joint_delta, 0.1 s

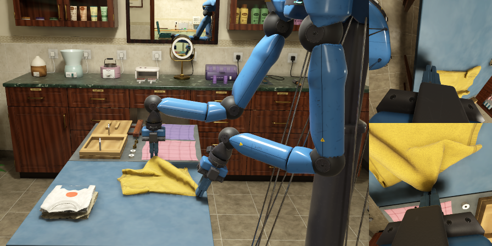R joints -2 20 79 0 -99 -89, 559 -204 51, 0 -1 -100, 100 0 0, 6. L joints -36 -16 112 -15 -76 127, 382 66 26, 42 0 -91, 91 0 42, 2. Torso joints 725. Base. Camera 473 1234 644, -3 -95 -30, -100 2 2

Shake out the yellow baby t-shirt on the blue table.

R493502475499525507501 L500500500500500500498
